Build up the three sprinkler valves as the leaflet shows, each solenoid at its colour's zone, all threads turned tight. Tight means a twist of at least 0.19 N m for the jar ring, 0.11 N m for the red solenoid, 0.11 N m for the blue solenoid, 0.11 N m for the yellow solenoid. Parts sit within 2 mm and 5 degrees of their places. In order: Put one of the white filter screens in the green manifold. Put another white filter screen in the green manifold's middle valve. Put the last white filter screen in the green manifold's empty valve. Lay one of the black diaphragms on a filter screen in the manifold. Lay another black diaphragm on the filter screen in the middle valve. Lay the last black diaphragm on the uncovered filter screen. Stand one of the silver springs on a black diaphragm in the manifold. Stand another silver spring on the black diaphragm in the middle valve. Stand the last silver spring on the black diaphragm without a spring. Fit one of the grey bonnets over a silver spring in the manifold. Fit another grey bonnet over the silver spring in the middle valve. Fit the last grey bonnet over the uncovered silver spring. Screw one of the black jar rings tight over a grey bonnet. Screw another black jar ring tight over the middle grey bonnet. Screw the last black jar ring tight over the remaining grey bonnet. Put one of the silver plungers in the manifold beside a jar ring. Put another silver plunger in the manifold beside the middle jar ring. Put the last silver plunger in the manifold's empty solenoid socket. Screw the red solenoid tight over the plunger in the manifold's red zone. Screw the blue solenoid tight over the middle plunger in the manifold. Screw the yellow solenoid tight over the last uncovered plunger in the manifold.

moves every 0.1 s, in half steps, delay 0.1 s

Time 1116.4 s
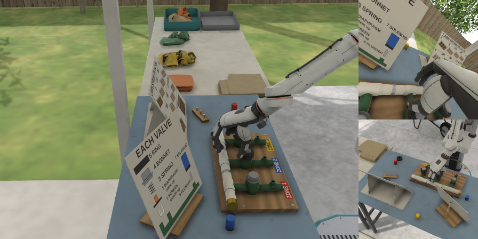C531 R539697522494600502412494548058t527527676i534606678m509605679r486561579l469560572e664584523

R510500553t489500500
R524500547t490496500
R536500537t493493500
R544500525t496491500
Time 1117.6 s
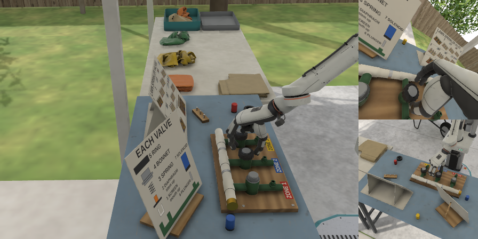C531 R555698524493600503412493547064t518520676i534606678m509605679r486561579l468560572e676579525

R471498468t505506500
R462498478t504508500
R455498492t502509500
R454498505t500510500
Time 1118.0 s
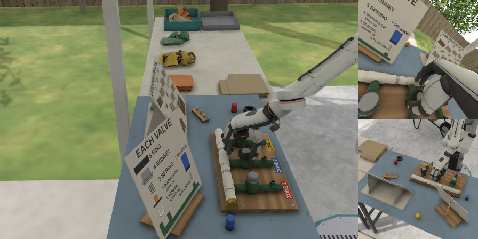C531 R548698518494600503412493547064t524520677i534606678m509605679r486561579l468560572e671581522

R459498521t498510499
R466498535t496508499
R477498544t495506499
R492498549t492503499
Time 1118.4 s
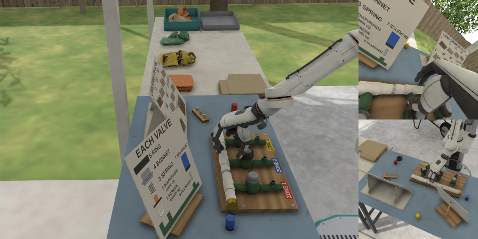C531 R540698522494600503412494547054t528530676i534606678m509605679r486561579l468560572e664585523

R507496550t491499500
R522496548t492495500
R534500536t494493501
R544502525t496491501
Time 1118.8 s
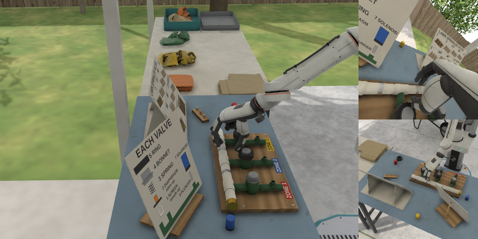C531 R542698532494600502412493547050t520535675i534606678m509605679r486561579l468560572e665584526

R549500510t498489501
R549500494t500489501
R541500479t502490501
R532500469t503493501
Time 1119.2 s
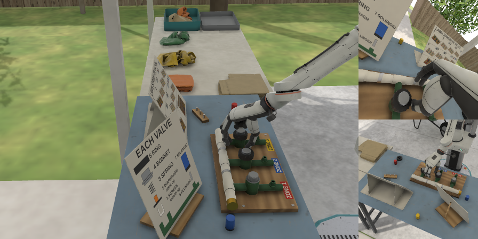C531 R551698533493600503412493547058t516526676i534606678m509605679r486561579l468560572e672580527

R521500459t505495501
R511500454t506498500
R494498455t507500500
R482498458t506503500
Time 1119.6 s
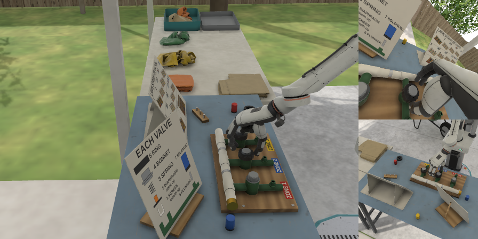C531 R555698524493600503412493547065t518519677i534606678m509605679r486561579l468560572e675579525

R471498468t505506500
R463498476t503508500
R457500493t502509500
R455498506t501510499
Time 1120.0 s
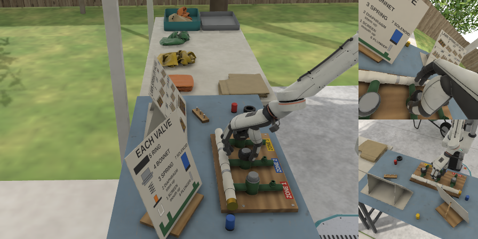C531 R548699518494600503412493547065t524520677i534606678m509605679r486561579l468560572e670582522

R459498521t498510499
R466498535t496509499
R479498545t495506499
R492498549t493503500
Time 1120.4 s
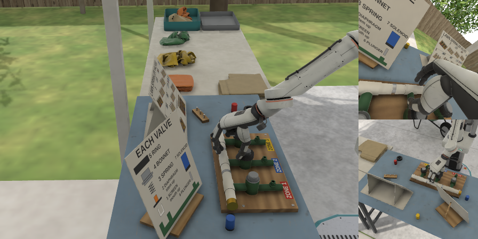C531 R540699522494600503412494547054t527530676i534606678m509605679r486561579l468560572e664585523

R509498551t491499500
R523498546t492496500
R536500537t493493500
R544500525t496491501
